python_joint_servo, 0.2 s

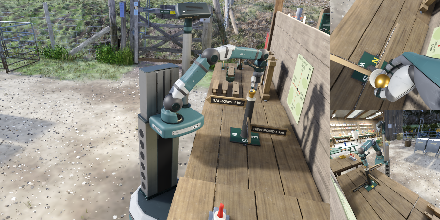R joints -76 34 64 82 -41, 198 523 343, 28 -54 -80, -37 70 -60, 33, tips 14 22 124, 22 69 125, 4 71 125. Torso joints 568. Base. Camera 1152 -734 931, -76 47 -44, 53 85 1
arm.servo_j([-1.334, 0.591, 1.122, 1.433, -0.724])
arm.gripper.move(0.033)
arm.move_thumb(0.014, 0.022, 0.124)
arm.move_index(0.022, 0.069, 0.125)
arm.move_middle(0.004, 0.071, 0.125)
torso.move(0.568)
base.move(0.000, 0.000, 0.000)

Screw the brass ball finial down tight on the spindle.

arm.servo_j([-1.303, 0.593, 1.117, 1.429, -0.239])
arm.gripper.move(0.018)
arm.move_thumb(0.017, 0.036, 0.121)
arm.move_index(0.021, 0.062, 0.123)
arm.move_middle(0.004, 0.067, 0.124)
